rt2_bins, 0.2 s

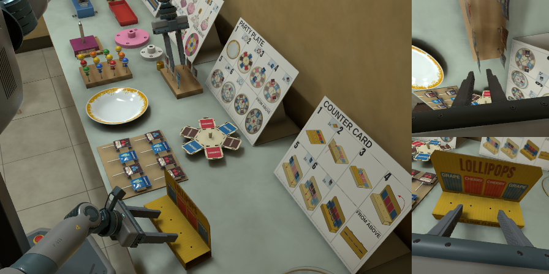R 558 -97 60, 59 53 -60, 67 -75 0, 86. L 452 612 139, 22 -36 -91, 85 53 0, 30. Base. Camera 814 -899 1091, -13 75 -65, 99 16 -1

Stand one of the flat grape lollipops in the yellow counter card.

0 128 128 122 128 128 128 84 128 127 118 128 128 128 195 128 128 128
